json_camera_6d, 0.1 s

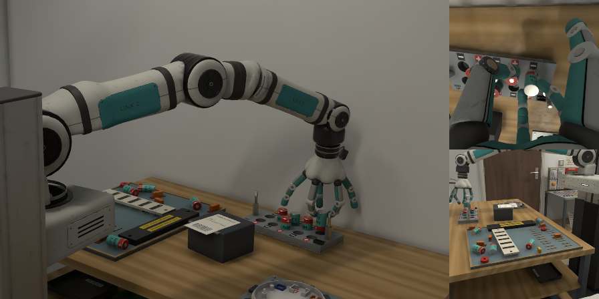R 244 149 1675, -4 92 38, 0 39 -92, 38, tips 0 -24 144, 90 -29 145, 19 22 146, -19 21 145, -89 -29 145. Base. Camera 644, 4 -97 -26
{"arm": {"position": [0.244, 0.149, 1.675], "rotation": [0.999, 0.036, 0.020, 0.005, 0.385, -0.923], "gripper": 0.038, "thumb": [0.000, -0.024, 0.144], "index": [0.090, -0.029, 0.145], "middle": [0.019, 0.022, 0.146], "ring": [-0.019, 0.021, 0.145], "little": [-0.089, -0.029, 0.145]}, "base": [0.000, 0.000, 0.000]}

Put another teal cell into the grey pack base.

{"arm": {"position": [0.244, 0.155, 1.676], "rotation": [0.999, 0.040, 0.021, 0.005, 0.355, -0.935], "gripper": 0.023, "thumb": [0.000, -0.023, 0.144], "index": [0.090, -0.029, 0.145], "middle": [0.015, 0.021, 0.144], "ring": [-0.015, 0.020, 0.144], "little": [-0.090, -0.029, 0.145]}, "base": [0.000, 0.000, 0.000]}
